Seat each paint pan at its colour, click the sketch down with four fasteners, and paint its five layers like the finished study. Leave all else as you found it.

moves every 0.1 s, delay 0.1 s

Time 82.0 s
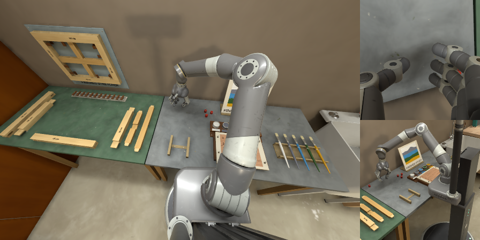C554 R497668411493600504412492548036t500470675i530528678m500529678r470529678e556558336

R476505541503485499500
R473506546504484499500
R474507546504484499500
R476509544504484499500
R481516534504485499500
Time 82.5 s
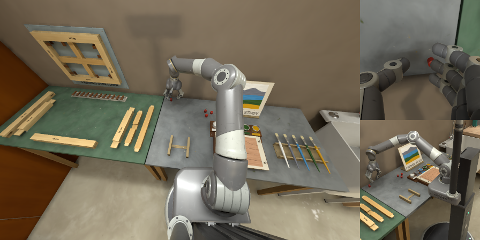C554 R484671433493600507403492522036t500470675i530528678m500529678r470529678e542575349

R488522522504486500500
R494521511503490500500
R499515505503494500500
R500507501
R500502500
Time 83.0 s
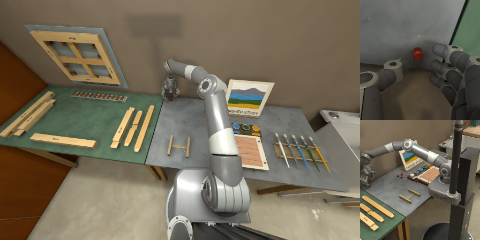C554 R478680444492599509400492500036t500470675i530528678m500529678r470529678e533589355

hold
R500500500500500500500
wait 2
R500504500t500505499i500497499m500497499r500497499
R500509500t500501500i500498500m500498500r500498500e503507502
R500514500t500507498i500496499m500496499r500496499
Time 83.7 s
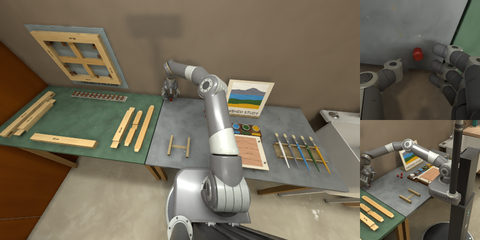C554 R478681444492599511400492499035t500471675i530528678m500528678r470528678e534589355

R501516500t500502501i500498501m500498501r500498501
R500513500t500503501i500496501m500491501r500491501
R500509500t500502501i500496500m500496500r500496500
Rt500504501i500494500m500494500r500494500
R500501500t500505500i500494500m500496500r500496500
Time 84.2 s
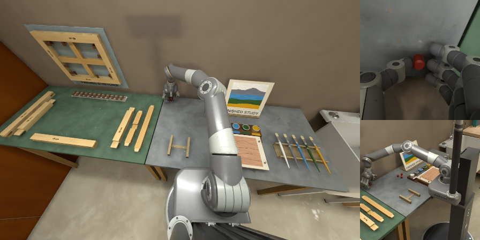C554 R478688444492599510400492499023t500475676i530523678m500521678r470521678e534593356

Rt500505498i500497499m500497499r500497499
Rt500518492i500491496m500490496r500490496
Rt500529485i500486494m500483493r500485494
Rt500525488i500489495r500488495
R501498500t500519491i500493498m500478492r500493498
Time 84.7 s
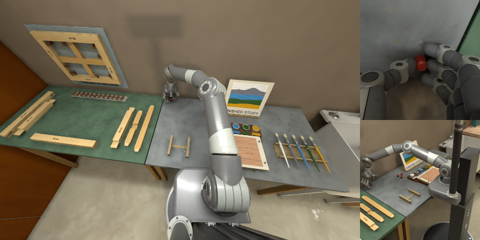C554 R478689444492599511400492499017t500481674i530515676m500521678r470514676e534593356

R500491500t500512495i500498500m500476492r500498500
R501482499t500509497i500501501m500478493r500501501
R505467494t500506499i500503502m500480494r500503502
R511457488500501500500t500503500i500505502m500482495r500505502
R521464476500502500500t500501500i500506502m500485495r500506502
